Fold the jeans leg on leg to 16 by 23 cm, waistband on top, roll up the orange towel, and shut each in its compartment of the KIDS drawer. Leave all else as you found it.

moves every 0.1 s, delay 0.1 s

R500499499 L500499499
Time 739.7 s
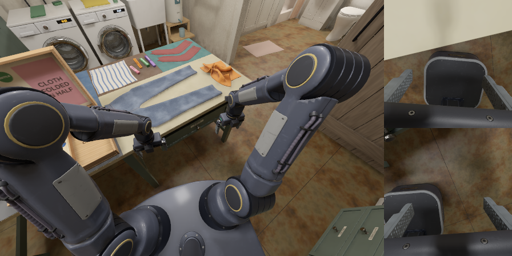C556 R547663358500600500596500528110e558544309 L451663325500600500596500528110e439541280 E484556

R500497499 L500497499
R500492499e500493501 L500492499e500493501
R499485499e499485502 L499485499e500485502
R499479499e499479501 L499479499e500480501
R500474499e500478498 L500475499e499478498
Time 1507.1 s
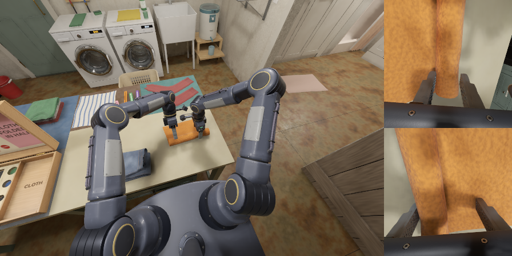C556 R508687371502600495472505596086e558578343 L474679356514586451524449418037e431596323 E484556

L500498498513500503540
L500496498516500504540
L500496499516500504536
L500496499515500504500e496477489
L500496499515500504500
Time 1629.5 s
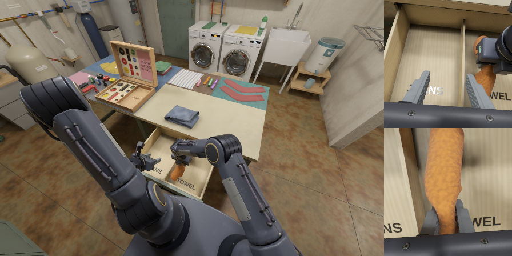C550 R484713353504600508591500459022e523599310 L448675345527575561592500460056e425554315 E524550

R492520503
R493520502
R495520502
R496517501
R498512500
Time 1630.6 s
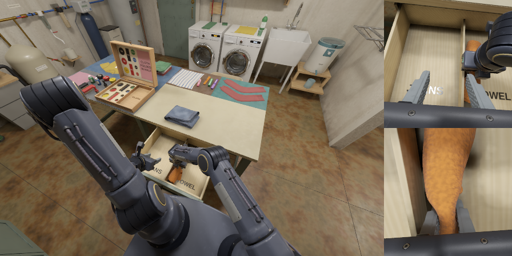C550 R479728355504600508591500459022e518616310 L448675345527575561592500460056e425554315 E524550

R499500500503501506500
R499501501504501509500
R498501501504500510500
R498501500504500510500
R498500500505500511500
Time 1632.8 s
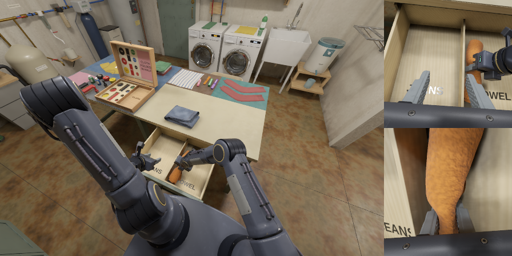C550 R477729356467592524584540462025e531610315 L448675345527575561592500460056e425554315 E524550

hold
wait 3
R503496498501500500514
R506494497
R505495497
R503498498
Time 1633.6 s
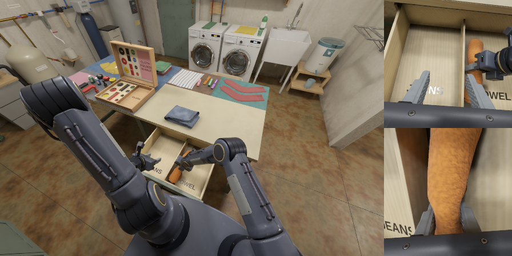C550 R478727355467591524584540462039e531608315 L448675345527575561592500460056e425554315 E524550

hold
hold
hold
hold
R502495498500500500510
R504491497
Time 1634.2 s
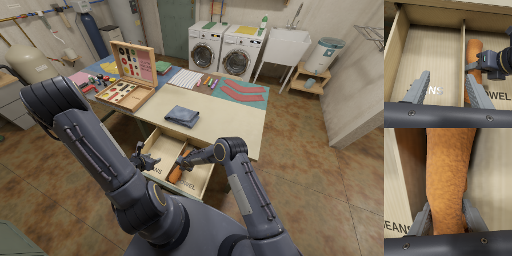C550 R479727355467591524584540462046e532607315 L448675345527575561592500460056e425554315 E524550

R506486495
R507484494499500500500
R507482494
R508482495499500498500
R508482494499500497500
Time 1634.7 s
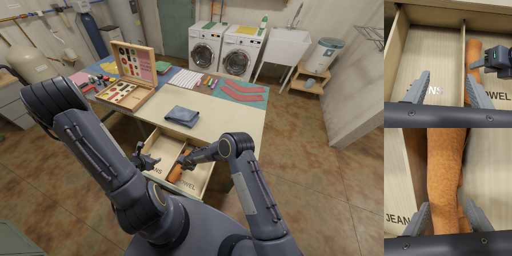C550 R482720353467592524584540462056e534600314 L448675345527575561592500460056e425554315 E524550

R509483494499500497500
R509483494499499497500
R509482494498499496500
R509482494497500495500
R509482493496500494500
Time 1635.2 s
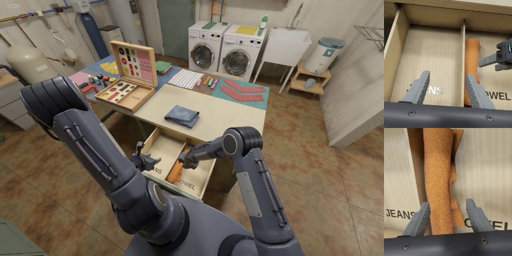C550 R487710350474594521586532461056e536590312 L448675345527575561592500460056e425554315 E524550

R509482493496500494500
R509482493496500494500
R509483492496500493500
R508483493496499493500
R507485494497499495500
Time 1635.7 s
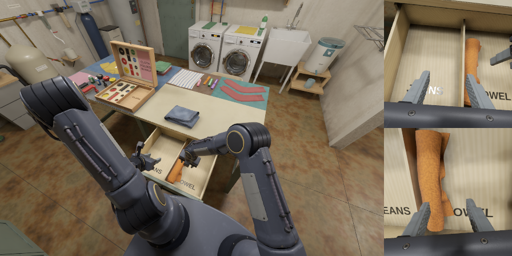C550 R492701347485598514589519460056e537582308 L448675346527575561592500460056e425554315 E524550

R505489495497500497500
R503494497
hold
hold
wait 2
R500501499501496499534
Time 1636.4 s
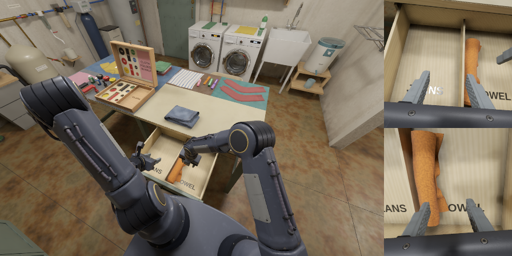C550 R493697346489599510590514459056e538579307 L448675346527575561592500460056e425554315 E524550

R500502500502491499500e504505504
R499504500502487499500
R499505501502483499500
R499505501503481499500
R499505501503481499500
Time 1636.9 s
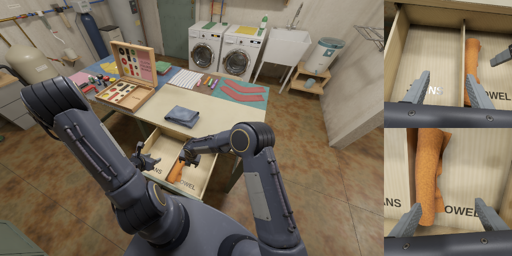C550 R493699346489599511596513477090e539581309 L448676346527575561592500460056e425554315 E524550

R499505501503482499500
R499505501503482499500
R499505501503481499500
R499505501502481499500
R499505501502481499500
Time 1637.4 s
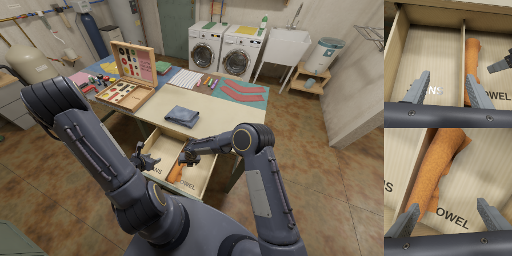C550 R492702347487598512599512513090e542585311 L448676346527575561592500460056e425554315 E524550

R499505501503481499500
R499505501503481499500
R499505500503482499500
R499505500503482499500
R499505501503481499500
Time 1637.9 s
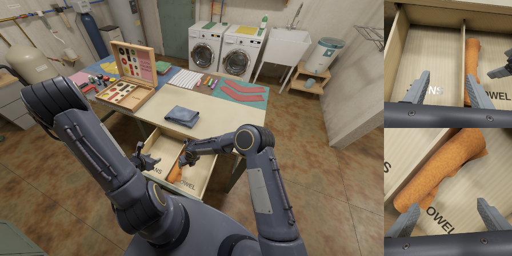C550 R491705348485598511588509546090e545590313 L448676345527575561592500460056e425554315 E524550

R499505501503481499500
R499505501503481499500
R499505501503482499500
R499505500502481499500
R499505500502481499500e510514504
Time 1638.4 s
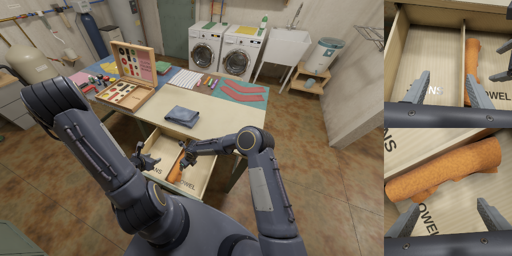C550 R490709349483598510566504575090e548595315 L448676345527575561592500460056e425554315 E524550

R500505501503482499500
R499504500503485500500
R499502500502490500500
R500501500501495500500
hold
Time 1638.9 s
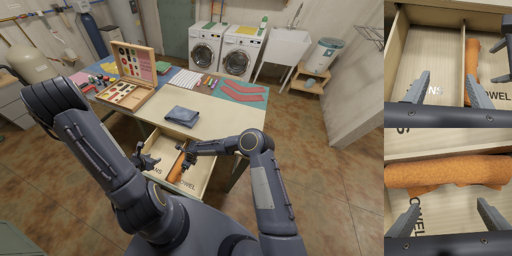C550 R490711350481598509542500591090e552601317 L448676345527575561592500460056e425554315 E524550

R501499499500500500500
hold
R501498498
R504490497
R508480495501501500500
R513467492501502500500
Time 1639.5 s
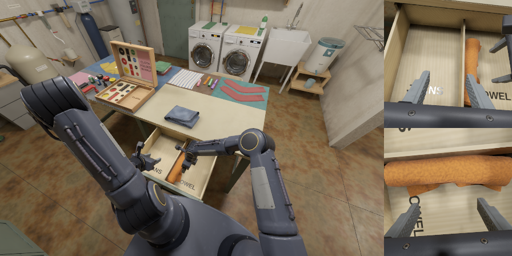C550 R490710350481598509541500591090e553600317 L448676345527575561592500460056e425554315 E524550

R518460489501502499500
R522459488501502499500
R524464486500503499500
R526469486500506500500e524472483
R528471485499509500500
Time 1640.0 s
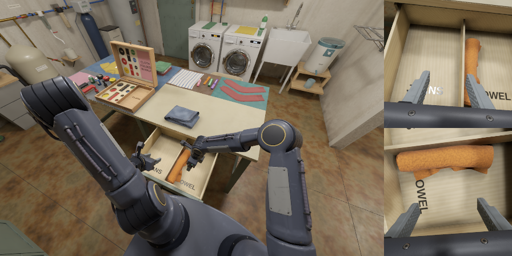C550 R500691345483598511545497590090e561581310 L448676346527575561592500460056e425554315 E524550

R530473484499510499500
R532473483499510499500
R534474482499509500500
R535476482499509500500
R537478482499510499500
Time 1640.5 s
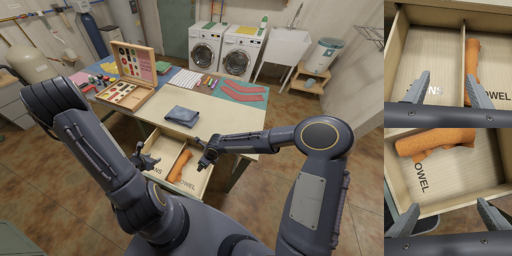C550 R517676336485598513559498580090e574566297 L448675346527575561591500460056e425554315 E524550

R540479480498511499500
R542481479498510499500
R543484479499509500500
R545486478499510500500e525487462
R546488478499510499500e522489462
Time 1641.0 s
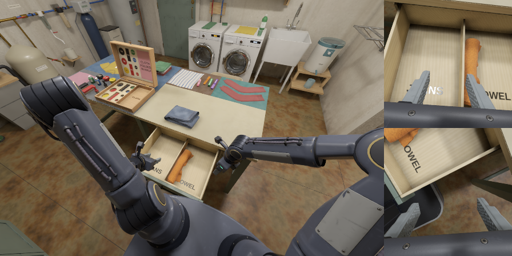C550 R538666326488598513573499568090e587555279 L448675346527575561591500460056e425554315 E524550

R539492480499508499500
R529496485499505499500
R515498492499503500500
R505499497500501500500
hold
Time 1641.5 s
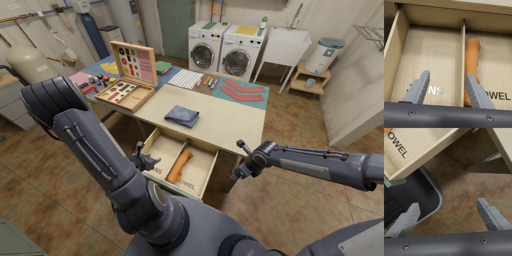C550 R555662318491599513581500558090e594551264 L448675346527575561592500460056e425554315 E524550

hold
hold
hold
L499500501
L497503505499501502500
L494507511497502504500
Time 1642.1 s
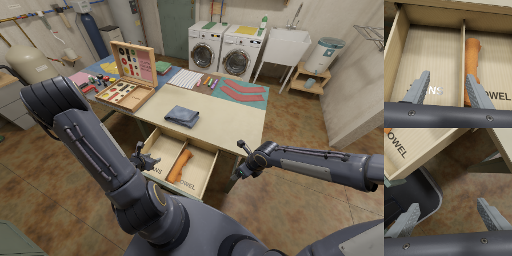C550 R555662318491599514581499558090e594550264 L447676346527575561592500460056e425554315 E524550

L492510518495502505500
L490510526494502506500e503501505
L490509534494502508500e503502505
L492506540494501509500e505502507
L499501544493501508500
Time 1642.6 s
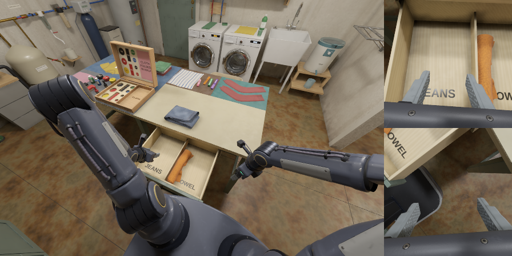C550 R555662318491599514581499558090e594551264 L443681358521582553590506456056e426555318 E524550

L505495549493500506500
L512490549493498505500
L519484547493497504500
L526479541493497502500e511502510
L530475535493497500500e512501509
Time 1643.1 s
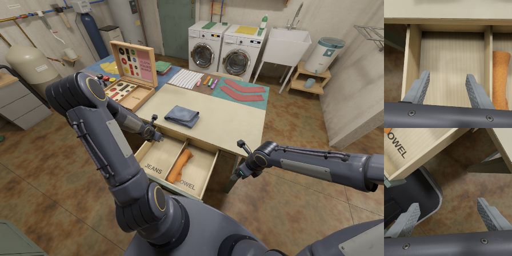C550 R555662318491599513581499558090e594550264 L447678384511590541589509456056e431556323 E524550

L534474528494498499500e511501508
L533476521494499498500e509502507
L529478515495499498500e508502506
L524481510496499498500
L516487505497499498500
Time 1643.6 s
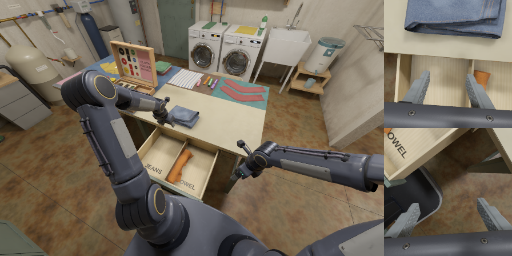C550 R555662318491599513581499558090e594550264 L464665398511595531591502459056e436557327 E524550

L508493501
hold
L500499499
hold
hold
L503502507499500501540
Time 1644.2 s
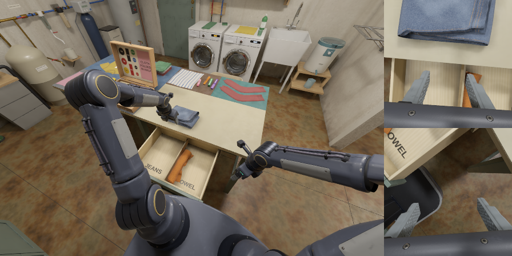C550 R555662318491599514581499558090e594550264 L468662400513595528591500459056e437557327 E524550

L507504516497500502540
L512507526495500503540
L515509533493500503534
L516511536493500503500
L516511536493500503500
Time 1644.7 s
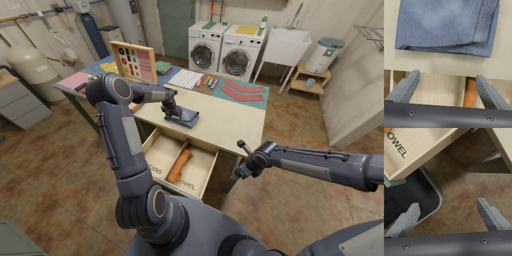C550 R555662318491599514581499558090e594550264 L473665410509597521591500459095e442565337 E524550

L516510536493500504500
L516509535494500504500
L513507529495500503500
L508504521497500502500
L504501510499500501500
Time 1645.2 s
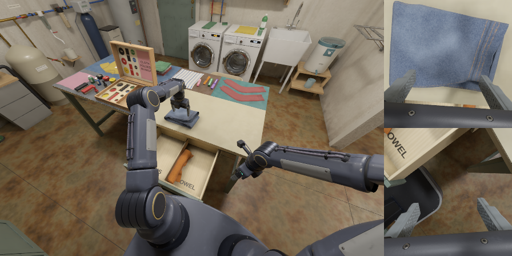C550 R555662318491599514581499558090e594550264 L480671427504600509591500459100e456587353 E524550

hold
L500498500
hold
hold
L498503499499500500484
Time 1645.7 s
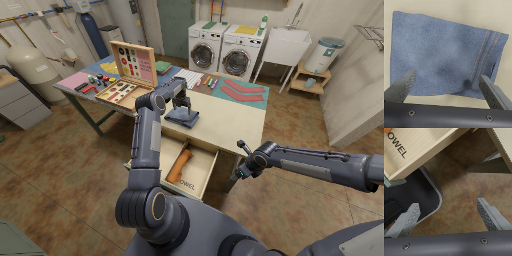C550 R555662318491599514581499558090e594550264 L482672432502600506591501459100e459592355 E524550

L497506500
L496511500498500501500
L495513501497500501500
L495516500497500501500
L497515500498500501500
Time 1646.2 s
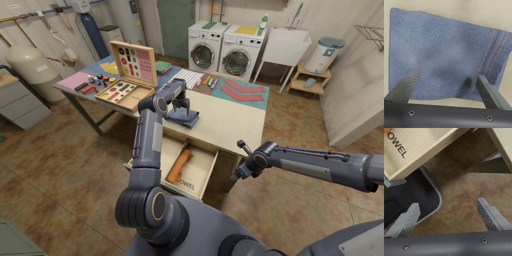C550 R555662318491599514581499558090e594550264 L480676432501600503591500459084e460597357 E524550

L498512499
L499509499499500501500
hold
L501501499
L500499499
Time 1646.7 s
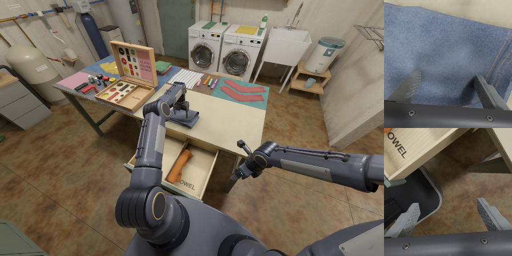C550 R555662318491599514581499558090e594550263 L479683433500600500591500459084e462604358 E524550

hold
hold
L500500498
L500502498
L500503499
L500503499
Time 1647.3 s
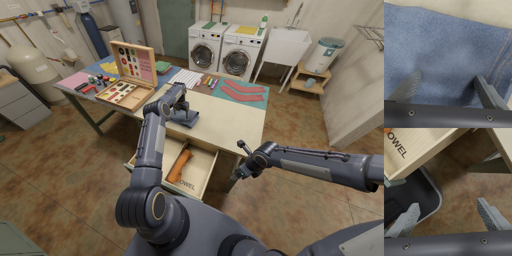C550 R555662318491599514581499558090e594550264 L479683433500600500591500459084e462604358 E524550

L500502498
L500502498
hold
L500501499
hold
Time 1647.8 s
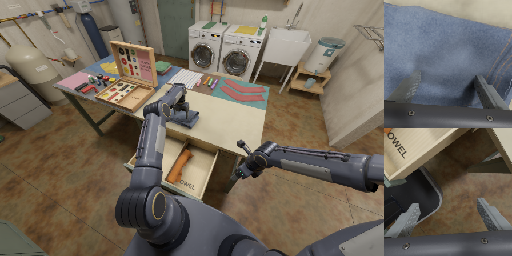C550 R555662318491599514581499558090e594550264 L479684433500600500591500459084e462605359 E524550

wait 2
L500501499
hold
L500501498
L500501499
L500501499
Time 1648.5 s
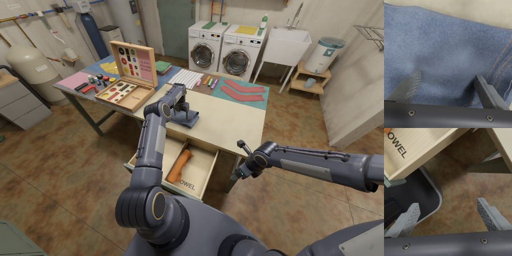C550 R555662318491599514581500558090e594550264 L479685433500600500591500459084e462605359 E524550

hold
L500501499500501500500
L499502499500503500500
L499502498500506500500
L498501498500508500500
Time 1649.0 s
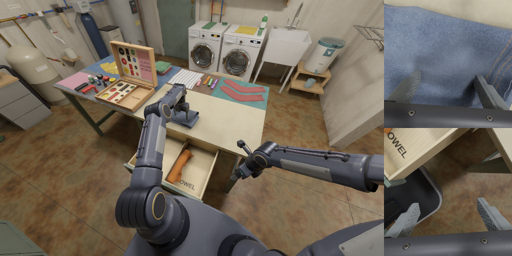C550 R555662318491599514581500558090e594550264 L479685433500600500590500457084e463606359 E524550

L497501499500510500500
L497502499500511500500
L497502499500511500500
L498502498500510500500
L498502498500510500500
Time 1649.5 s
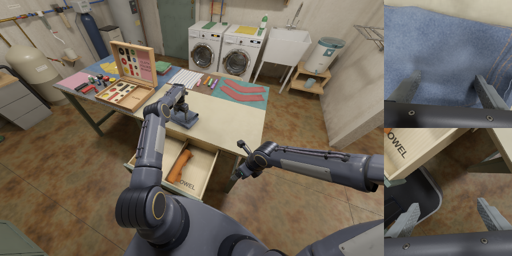C550 R555662318491599514581500558090e594550264 L478685433500600500582500443084e462606359 E524550

L497502499500511500500
L497502499500511500500
L497502498500511500500
L497502498500511500500
L497502498500511500500
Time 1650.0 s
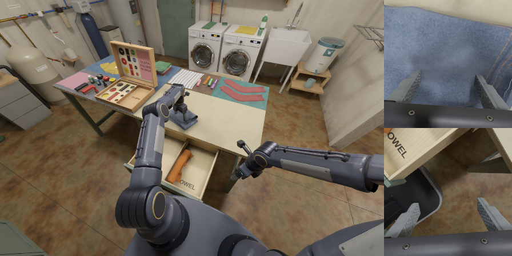C550 R555662318491599514581500558090e594550264 L477685433500600500570500429084e460606359 E524550

L498502498500509500500
L498503498500507500500
L499503498500505500500
L499502498
hold
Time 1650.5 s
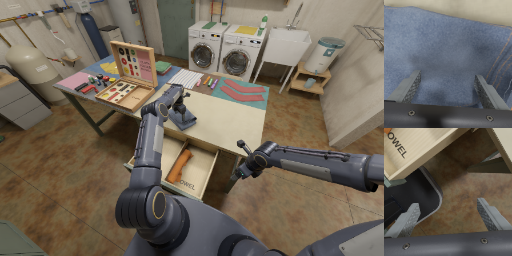C550 R555662318491599514581500558090e594550264 L476686433500600501560500420084e459605359 E524550

hold
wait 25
L499503498499502500500
L499502499499504500500
L499502499500506500500
L498502499500508500500
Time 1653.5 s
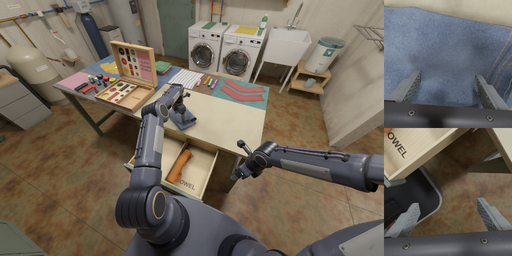C550 R555662318491599514581500558090e594550264 L476686433501600500557500418084e460606359 E524550

L497502498500510500500
L497503498500511500500
L497502498500512500500
L497502498499512501500
L497502498499512501500
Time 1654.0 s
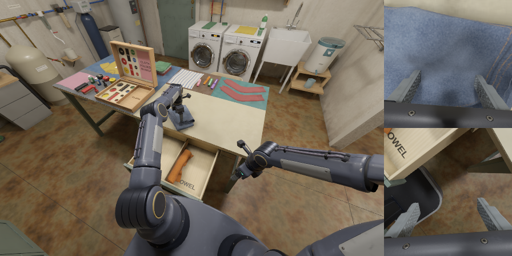C550 R555662318491599514581500558090e594550264 L475685433501600500541500409084e459606359 E524550

L497503497500512500500
L496502497500512500500
L496502497500512500500
L497503497499512500500
L496502496499512500500
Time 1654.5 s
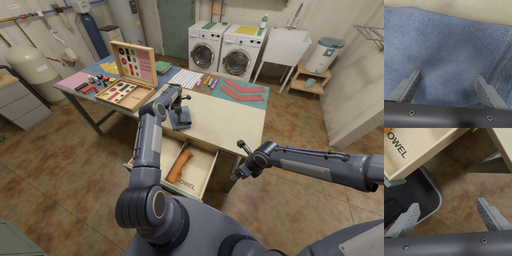C550 R555662318491599514581500558090e594550264 L473686433500600500521500402084e457606359 E524550

L496502496500512500500
L496502496500512500500
L496502496499512501500
L496502496499512501500
L497503496500512500500
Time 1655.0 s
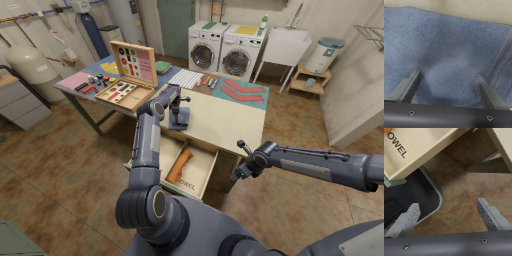C550 R555662318491599514581500558090e594550264 L471686432500600500501500400084e456605358 E524550

L496502496500512500500
L496502495499512500500
L495502495499511500500
L495502494500511500500
L495502494500512500500
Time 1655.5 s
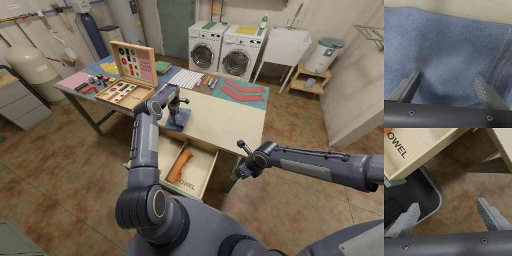C550 R555662318491599514581500558090e594550264 L469686431500600500481500402084e453603358 E524550

L495502493499512500500
L495502493499512501500
L494502492500511501500
L494502491500509500500
L493503489499506500500
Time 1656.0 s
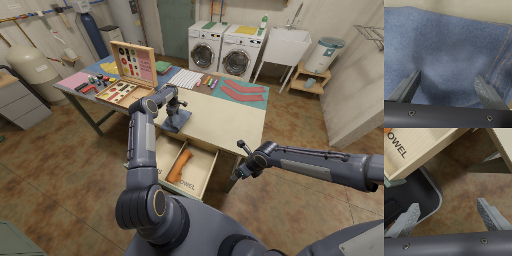C550 R555662318491599514581500558090e594550264 L467686428500600500462500408084e450600357 E524550

L493502488499504500500
L493502487499503500500
L494502489499503500500
L495502491
L497502494
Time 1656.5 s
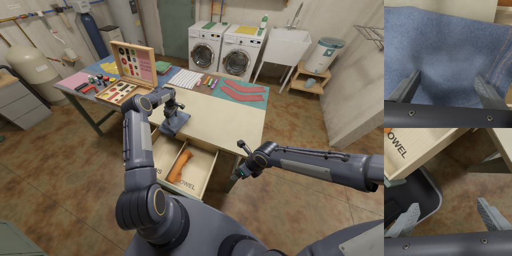C550 R555662318491599514581500558090e594550264 L464686424501600500456500410084e445595355 E524550

hold
hold
hold
hold
hold
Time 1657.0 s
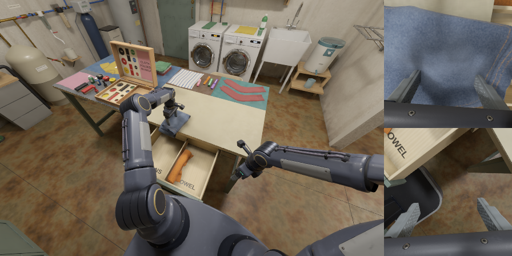C550 R555662318491599514581500558090e594550264 L464685423501600500455500410084e444594354 E524550

hold
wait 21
L499502497500500501500
L498502495
L498502494
L497502493499499501500
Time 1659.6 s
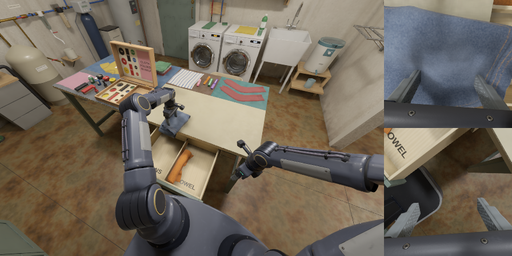C550 R555662318491599514581500558090e594550264 L463686423500600500456500410084e444594354 E524550

L497502492
L497502493500499501500
L498502495
hold
L499502497499500500500
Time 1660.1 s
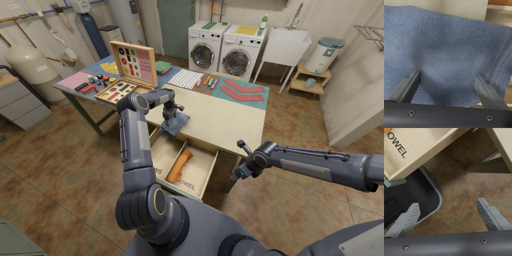C550 R555662318491599514581499558090e594550264 L463686421499600501457500410084e443591353 E524550

hold
hold
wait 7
L499496498
L499489498499499500500
L499481498500499499500
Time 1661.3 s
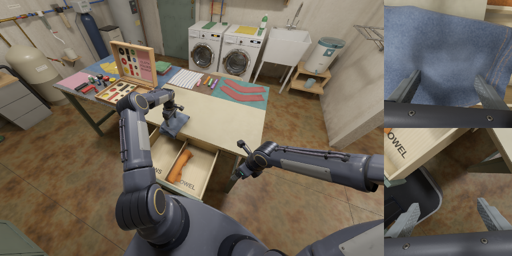C550 R555662318491599513581500558090e594550264 L463685420500600500457500410084e443591353 E524550

L499475497503499499500
L498472492506499498500
L496474487509499496500
L495480484510499495500
L495488483511499495500
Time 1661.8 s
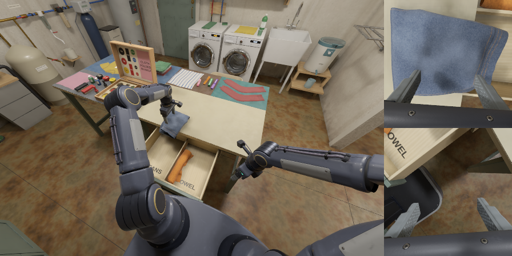C550 R555662318491599513581500558090e594550264 L461673418503600508459509409084e438579346 E524550

L495493481512500494500
L493494478512500494500
L493495476512500494500
L493496475512500495500
L494497477510500496500
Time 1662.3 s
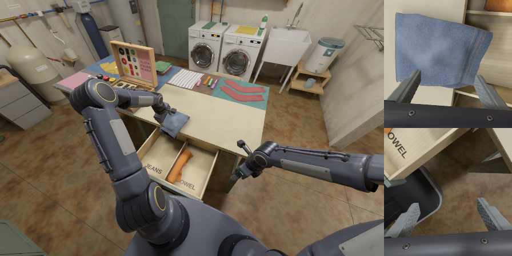C550 R555662318491599513581500558090e594550264 L458669407513595529462532413084e428565332 E524550

L496497483507500497500
L498498491
hold
hold
hold
